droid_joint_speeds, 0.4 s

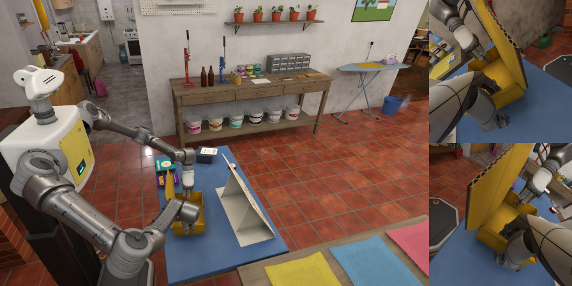R joints 57 46 -86 103 79 -42 -23, 532 -110 829, -5 -15 -99, 2 99 -15, 22, tips 17 38 133, 25 76 136, 6 77 135, -12 22 92. L joints 30 38 -46 102 68 -71 -38, 535 149 830, -6 12 -99, -4 99 12, 42, tips 14 -25 134, 25 -82 136, 7 -84 136, -11 -30 87. Torso joints 834. Base. Camera 570 -867 1821, 11 83 -54, 99 -13 0

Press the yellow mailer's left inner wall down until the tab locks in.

[0.00, 0.00, 0.01, 0.00, 0.02, 0.00, -0.01, 0.94, 0.000, 0.000, 0.000, 0.000, 0.000, 0.000, 0.000, 0.000, 0.000, 0.000, 0.000, 0.000, 0.02, -0.01, -0.01, -0.01, 0.03, -0.02, -0.04, 0.74, 0.000, 0.000, 0.000, 0.000, 0.000, 0.000, 0.000, 0.000, 0.000, 0.000, 0.000, 0.000, -0.001, 0.000, 0.000, 0.000]
